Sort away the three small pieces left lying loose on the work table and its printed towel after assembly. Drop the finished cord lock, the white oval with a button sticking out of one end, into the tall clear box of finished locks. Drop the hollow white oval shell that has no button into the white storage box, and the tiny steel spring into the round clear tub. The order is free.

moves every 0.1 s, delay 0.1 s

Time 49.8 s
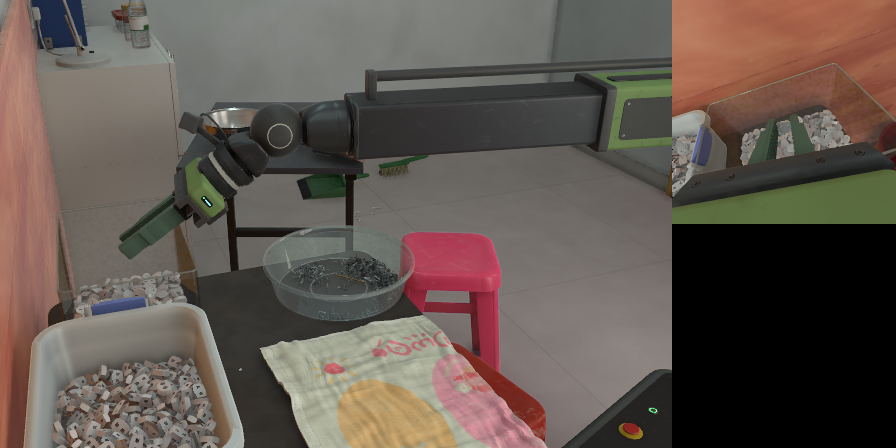C525 R423614474422559480476501597021e502575492

R495511500503498494524
hold
hold
hold
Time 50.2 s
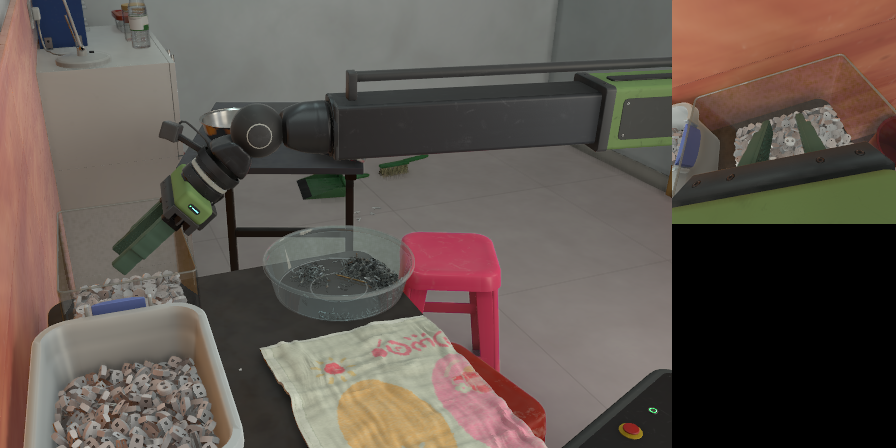C525 R421618474426565481474500597045e495575491

hold
hold
R509485501499499508500
R519471503499499516500
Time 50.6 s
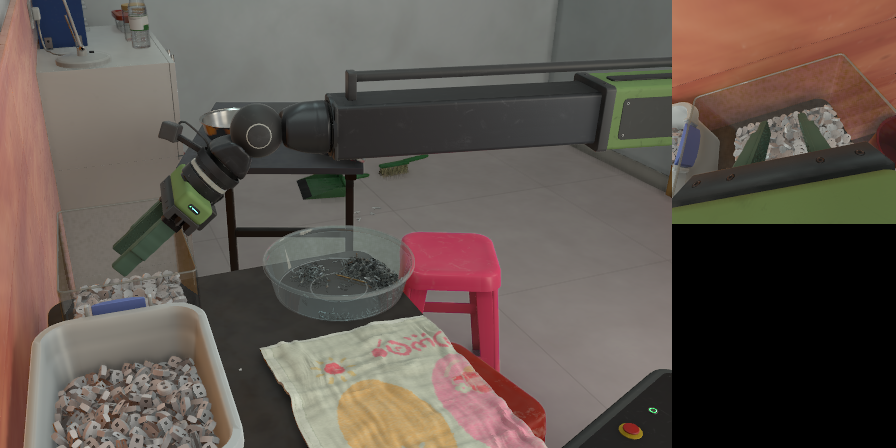C525 R421618474426565480474500597045e495575491

R532460506498499520500
R541458507498499521500
R548462509497499518500
R553468511495500515500
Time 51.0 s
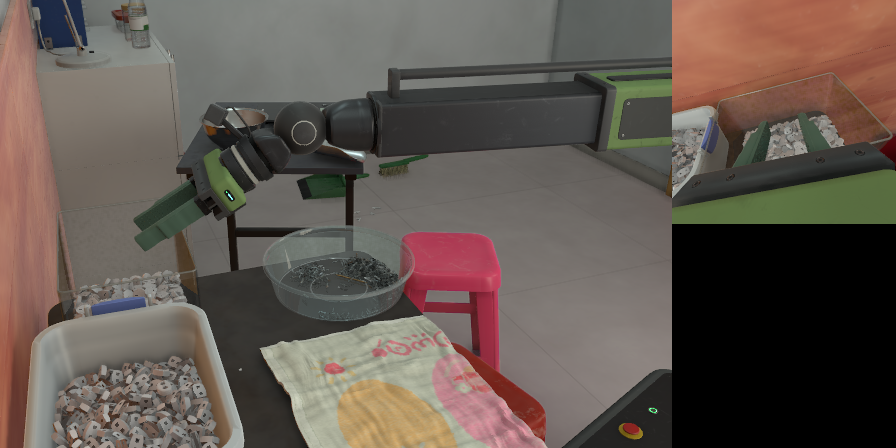C525 R431607475415548478473496596045e510575494

R556475512494501510500
R554482512494501507500
R539489509
R522494505
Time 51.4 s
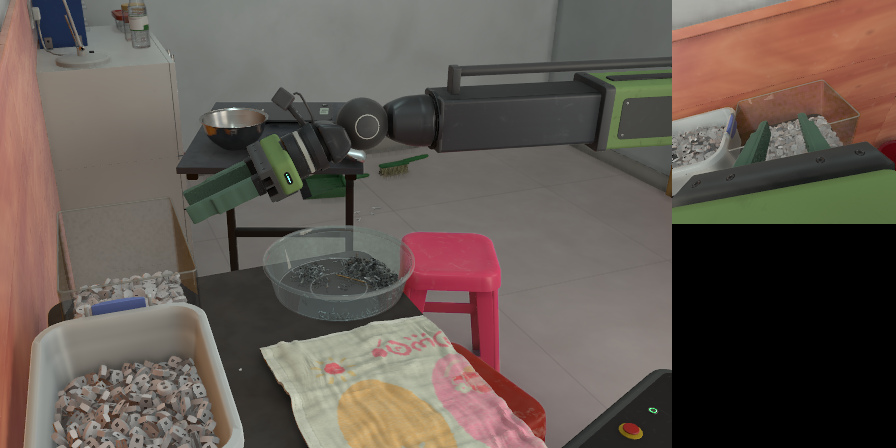C525 R450599479410536476474499597045e535575500

hold
R502499501499500500500
hold
hold
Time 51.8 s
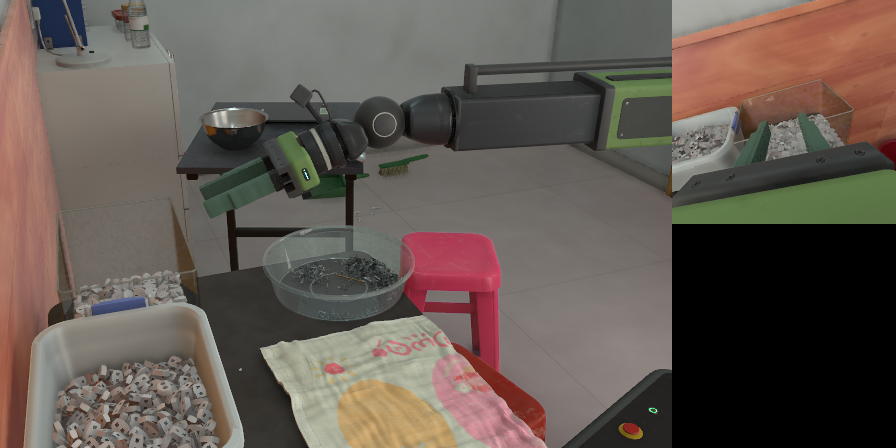C525 R452598480410535476474500597045e537575500

R500500500
hold
hold
hold
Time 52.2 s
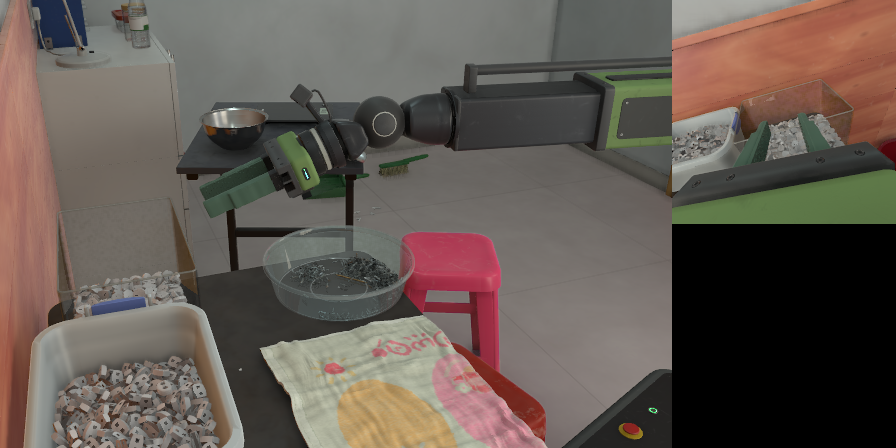C525 R452598480410535476474500597045e537575500

hold
hold
hold
hold
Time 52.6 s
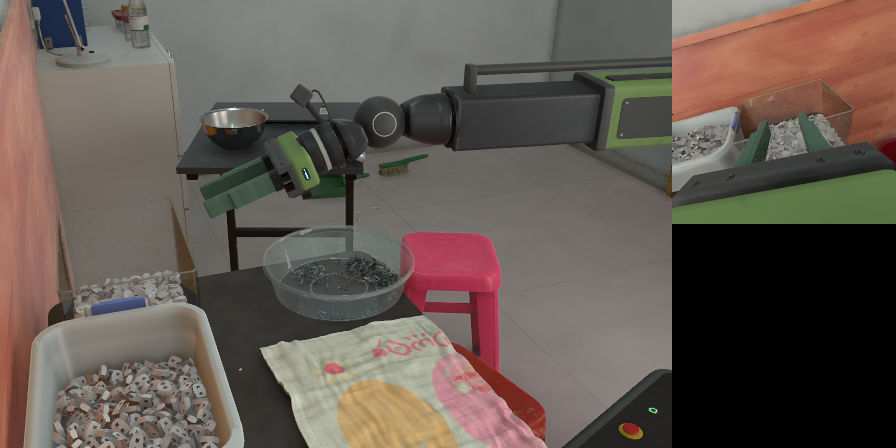C525 R452598480410535476474500597045e537575500

hold
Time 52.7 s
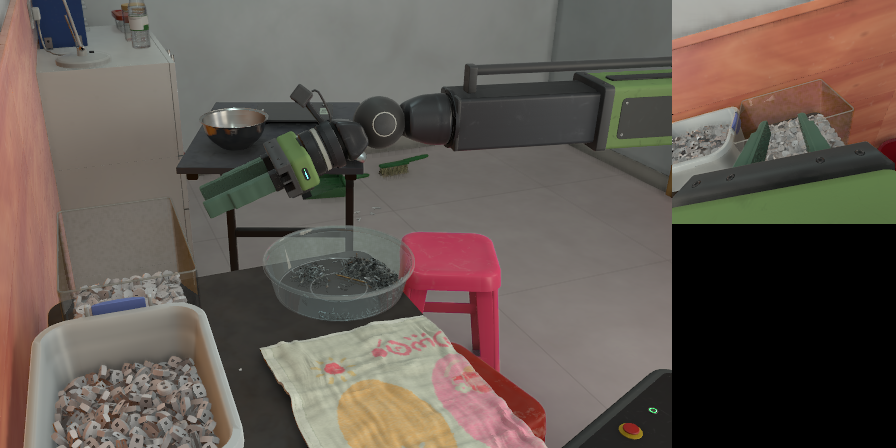C525 R452598480410535476474500597045e537575500

hold
hold
hold
hold
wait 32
done
